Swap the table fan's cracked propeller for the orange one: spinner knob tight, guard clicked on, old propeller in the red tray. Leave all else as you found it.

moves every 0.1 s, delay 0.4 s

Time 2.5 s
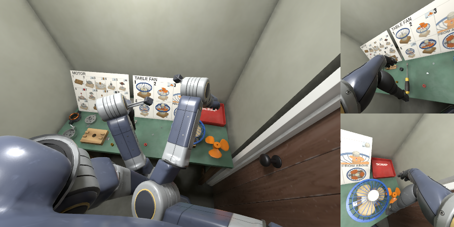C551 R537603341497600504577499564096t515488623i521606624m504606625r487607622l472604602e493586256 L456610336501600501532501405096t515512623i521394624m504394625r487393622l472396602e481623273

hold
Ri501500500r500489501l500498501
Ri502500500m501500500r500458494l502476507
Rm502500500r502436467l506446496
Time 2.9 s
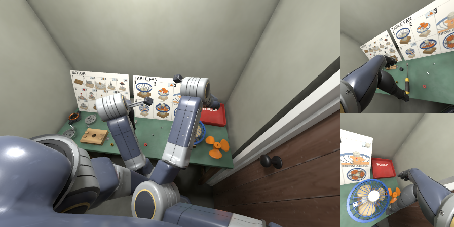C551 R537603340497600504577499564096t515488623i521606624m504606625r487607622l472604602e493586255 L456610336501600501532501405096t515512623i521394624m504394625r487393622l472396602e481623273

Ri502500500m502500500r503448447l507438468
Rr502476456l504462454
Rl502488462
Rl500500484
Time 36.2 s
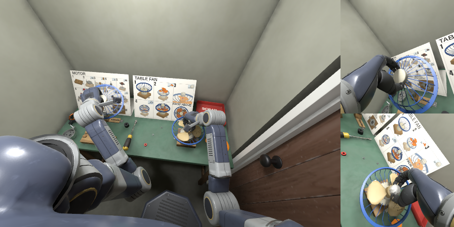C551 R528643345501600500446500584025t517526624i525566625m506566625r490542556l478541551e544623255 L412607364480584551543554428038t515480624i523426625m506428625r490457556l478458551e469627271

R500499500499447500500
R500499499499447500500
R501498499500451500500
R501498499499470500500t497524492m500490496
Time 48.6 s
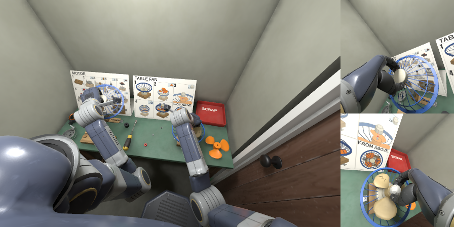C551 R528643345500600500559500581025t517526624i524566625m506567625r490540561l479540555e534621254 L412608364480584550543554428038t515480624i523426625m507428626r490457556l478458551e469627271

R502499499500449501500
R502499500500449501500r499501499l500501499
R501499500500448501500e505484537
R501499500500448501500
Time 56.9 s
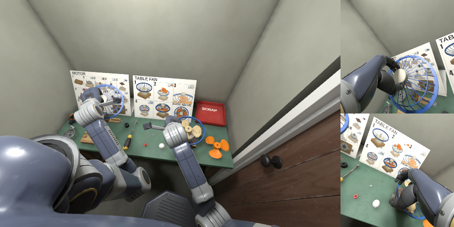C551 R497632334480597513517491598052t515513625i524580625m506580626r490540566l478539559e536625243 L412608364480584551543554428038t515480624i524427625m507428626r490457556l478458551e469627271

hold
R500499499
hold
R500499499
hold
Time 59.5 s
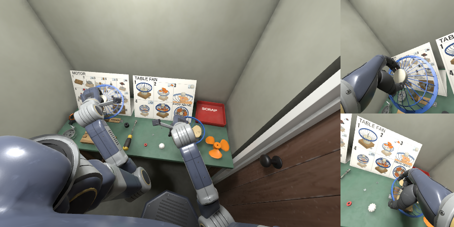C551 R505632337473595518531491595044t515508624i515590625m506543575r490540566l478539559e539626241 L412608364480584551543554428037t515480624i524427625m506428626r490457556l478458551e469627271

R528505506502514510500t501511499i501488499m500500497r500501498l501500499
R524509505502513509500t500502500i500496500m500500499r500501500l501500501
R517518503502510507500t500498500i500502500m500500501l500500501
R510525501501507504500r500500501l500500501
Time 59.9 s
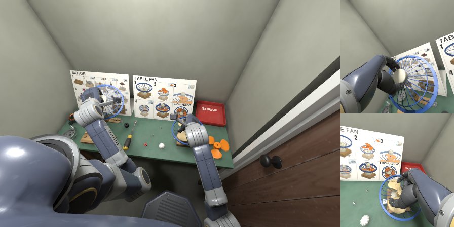C551 R519633341464589528552494585034t515513624i515582625m506543575r490540566l478539559e543628238 L412608364480584551543554428037t515480624i524427625m506428626r490457556l478458551e469627271

R504523499501504502500
R501517499i500501500
R500514499
R500512499
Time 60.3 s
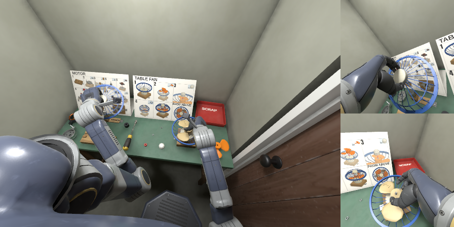C551 R528639344459583537566499575030t515516624i515578625m506543574r490541566l479539560e546628235 L411608364480584551543554428037t515480624i524427625m506428626r490457556l478458551e469627271

R500508498
hold
hold
hold
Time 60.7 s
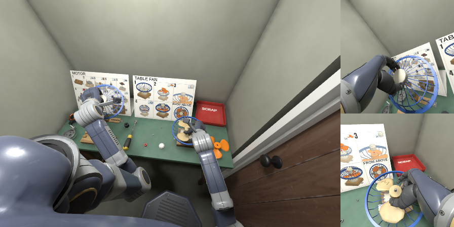C551 R528647344459583538568500573033t515514624i515580625m506543574r490541566l479539560e549629232 L412608364480584551543554428037t515480624i524427625m506428626r490457556l478458551e469627271

hold
Rt500505500i500495500
hold
Rt500505500i500495500
Rt500504500i500495500
Rt500504500i500495500
Rt500504500i500495500
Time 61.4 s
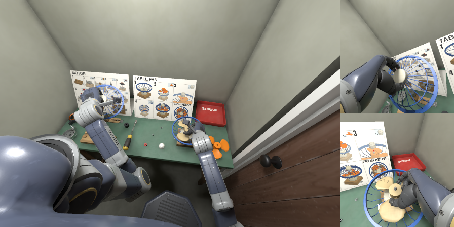C551 R528649344459583538568500573030t515516624i515578625m506543574r490541566l479539560e549629231 L412608364480584551543554428037t515480624i524427625m506428626r490457556l478458551e469627271

Rt500500499i500499500
Rt501507499i501493499m500500499r500500499l500500499
Rt501514497i502486497m500500497r500500497l500500497
Rt501519496i502481495l501500497 Lt506457483i497524492
R501495499m500500497r500500497
R501488499t502519496i502481495m500500497r500500497l501501498
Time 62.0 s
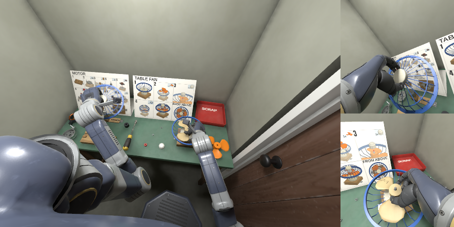C551 R528649344459583538568500573023t515520625i515573626m506543574r490541566l479539560e549629231 L412608364480584551543554428037t515480624i524427625m506428626r490457556l478458551e469627271

R500482499m500500497l500500498
R500479499m500500497r500500497l500500498
R501476499m500500497r499500497l500500498e490498507
R501473499
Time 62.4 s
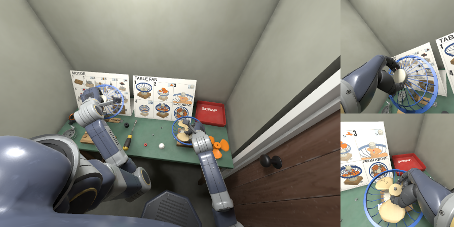C551 R528648344459583538568500573021t515522624i515571625m506543571r491540563l479539557e549629231 L411608364480584551543554428037t515480624i524427625m506428626r490457556l478458551e469627271

R500478498m500500497r500501497l500501498
R500489498
hold
Rm500501498r499501499l500501499
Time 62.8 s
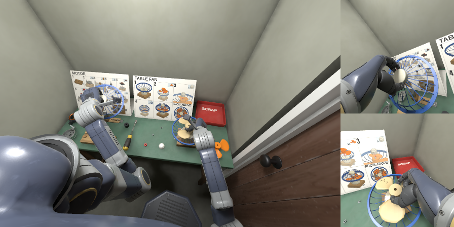C551 R529639344459583538568500573020t515522624i516571625m506543567r490540560l479540554e547628234 L411608364480584551543554428037t515480624i524427625m506428626r490457556l478458551e469627271

hold
hold
R508500508500501500500m500501499r500501499l500501499
R518500517500502500500
R526500525500503501500
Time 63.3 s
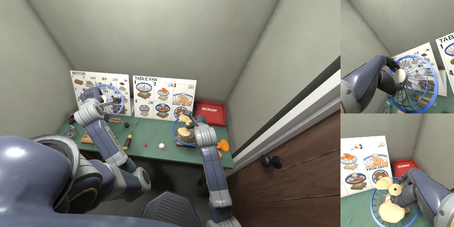C551 R528634344459583538568500573021t515522624i516571625m506544564r490542557l478541552e545628236 L411608364480584550543554428037t515480624i524427625m506428626r490457556l478458551e469627271

R531501531500505500500
R533501534501505500500
R534500534501505500500
R535500533500505500500
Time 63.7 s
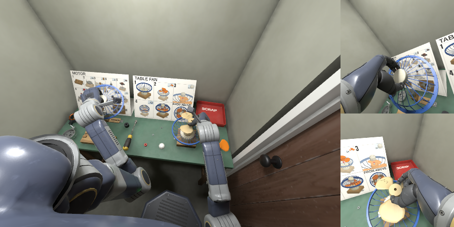C551 R533634350460583539569500572021t515522624i516571625m506545563r490542556l478542551e543627239 L412608364480584551543554428037t515480624i524427625m506428626r490457556l478458551e469627271

R535500533500505500500
R535500534501505499500
R534500534501506499500
R534501534501506500500
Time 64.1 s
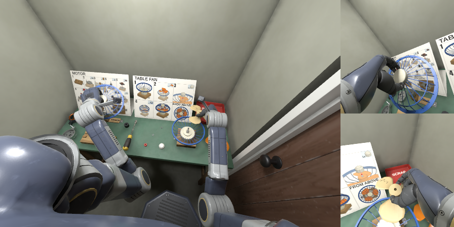C551 R548635365462583542574500567021t515522624i516571625m506545562r490543556l478542551e539623251 L412608364480584551543554428037t515480624i524427625m506428626r490457556l478458551e469627270

R534505533501505500500
R530516529500504500500
R524527524500503499500
R516536515501502499500
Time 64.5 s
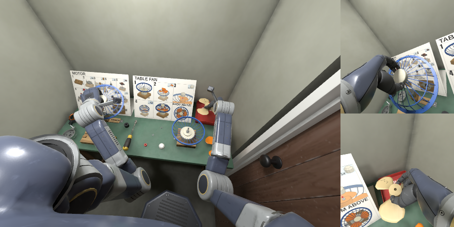C551 R563635381466583544579500561021t515522624i516571625m506545562r490543556l478542551e539616266 L411608364480584551543554428037t515480624i524427625m506428626r490457556l478458551e469627270

R509540507
R504534503
R502524501
R501513499
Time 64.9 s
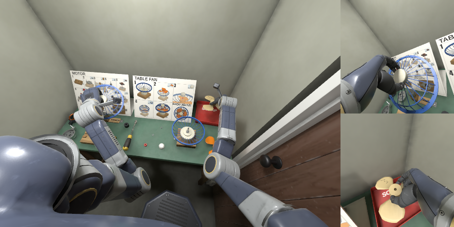C551 R575644393468583546582500557021t515522624i516571625m506545562r490543556l478542551e545608279 L411608364480584551543554428037t515480624i524427625m506428626r490457556l478458551e469627270

hold
hold
hold
hold
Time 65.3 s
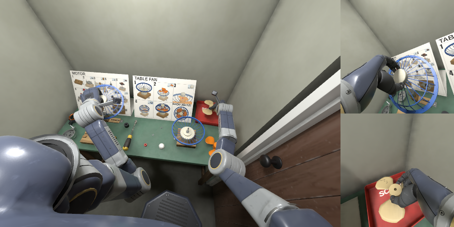C551 R576658395468583546582500557021t515522624i516571625m506545562r490543556l478542551e550607281 L411608364480584551543554428037t515480624i524427625m506428626r490457556l478458551e469627270

R499513498
R499526498
R500526498
R501520499
R501516499500501500500
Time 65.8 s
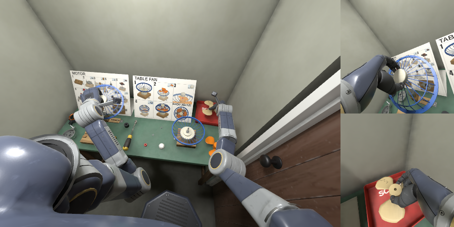C551 R577659396468583547582499557021t515522624i516571625m506545562r490543556l478542551e550607281 L411608364480584551543554428037t515480624i524427625m506428626r490457556l478458551e469627270

R500512498
R500505498
Lt504457483m500520493
hold
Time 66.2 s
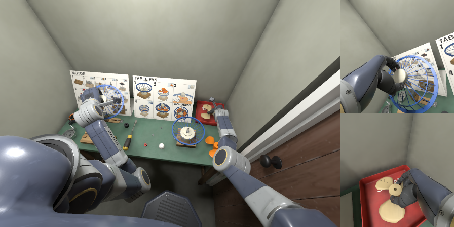C551 R576670395468583547582500557021t515522624i516571625m506545562r490543556l478542551e554605283 L411608364480584551543554428037t515480624i524427625m506428626r490457556l478458551e469627270

hold
hold
R501499497500499500500t501514497i501486497
Rt500505499i500495499
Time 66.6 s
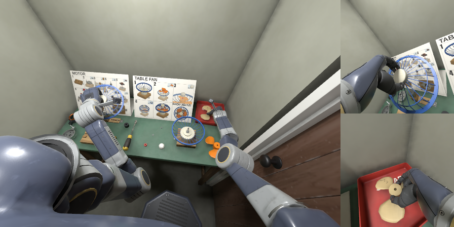C551 R576672396469583547583500556021t516522624i516571625m506545562r490543556l478542551e556603285 L411608364480584551543554428037t515480624i524427625m507428626r490457556l478458551e469627270

R500499498500499500500t500499500i500501500
R500496498t500498500i500502500
R500486497t500497500i500503500
R500474496500501500500t500496500i500504500
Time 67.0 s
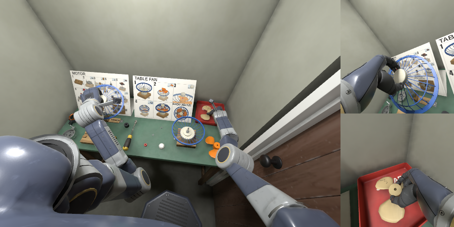C551 R576672396468583547582500557022t516522624i515571625m506545562r490543556l478542551e556603284 L411608364480584551543554428037t514480624i524427625m507428626r490457556l478458551e469627270

R499462492500503500500t500494500i500506500m500499505r500500503l500498503e477510489
R498458485500506500500m500498507r500499504l501497505 Lt506457483i496524492m499520492
R498467471500508500500t500497500m500499508r500498507l500499503
R498480458500509500500m500500506r500499504l501499505
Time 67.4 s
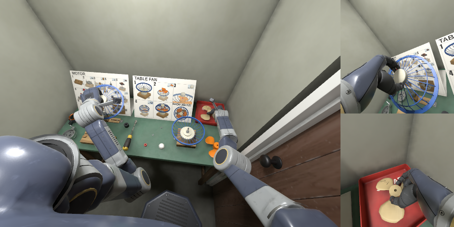C551 R576669395468583546582500557026t515519624i515574625m506545562r490543556l478542551e554605283 L411608364480584550543554428037t514480624i524427625m507428626r490457556l478458551e469627270

R497491451500509500500m500500505r500500504
R497497450499509500500r500500502l501499504
R498501449499508500500r500500502
R498502449499509500500r500500502
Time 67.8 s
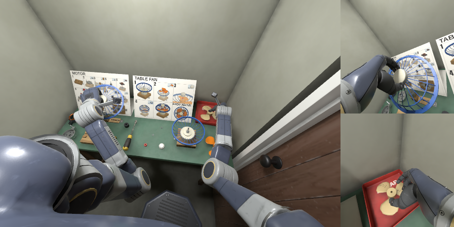C551 R576654386473583549587500549033t515514624i515579625m506543570r490541561l478540555e544611275 L411608364480584550543554428038t515480624i523427625m507428626r490457556l478458551e469627270

R497504449499510500500r500500502l500500501
R497506450500511501500r500499501
R498509450500512500500
R499511451499513500500
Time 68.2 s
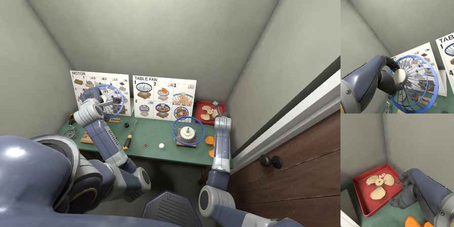C551 R575652364480583552593500537033t515513624i515580625m506543574r490541564l479539559e540622255 L411608364480584550543554428038t515480624i523427625m507428626r490457556l478458551e469627270

R499511452499513500500
R499511456499512500500
R499510465499510500500
R499507475500507500500
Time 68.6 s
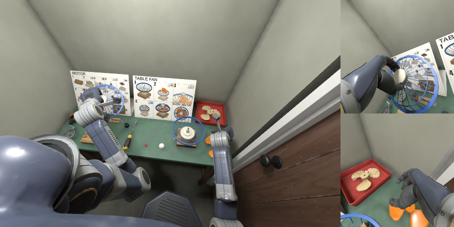C551 R574655343489583554598500521033t515513624i515580625m506543574r490540566l479539560e546628235 L411608364480584551543554428038t515480624i523427625m507428626r490457556l478458551e469627271

R500504486500504500500
hold
hold
hold
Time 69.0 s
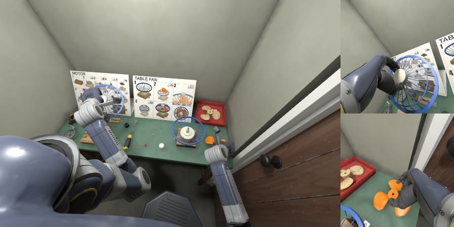C551 R573659326498584555600500505033t515513624i515580625m506543574r490540566l479539560e558629221 L411608364480584551543554428038t515480624i523427625m507428626r490457556l478458551e469627271

hold
hold
hold
R500508505
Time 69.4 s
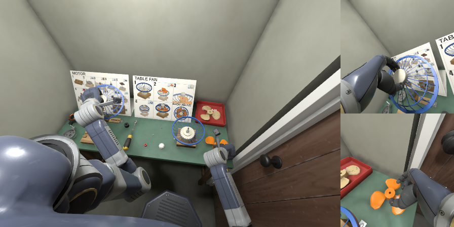C551 R574660324499584555600500503033t515513624i515580625m506543574r490540566l479539560e561629219 L412608364480584551543554428038t515480624i523427625m507428626r490457556l478458551e469627271

R500516511
R501518511
R502516509
R502514505
R501512502
R500512500
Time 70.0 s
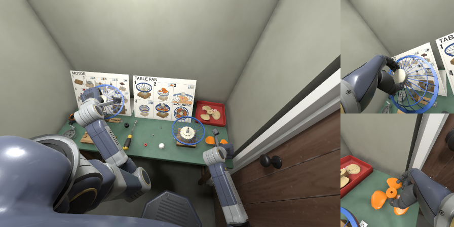C551 R573664327499584554600500503033t515513624i515580625m506543574r490540566l479539560e558629221 L411608364480584551543554428038t515480624i523427625m507428626r490457556l478458551e469627271

R500511499
R500506499
hold
R500500499
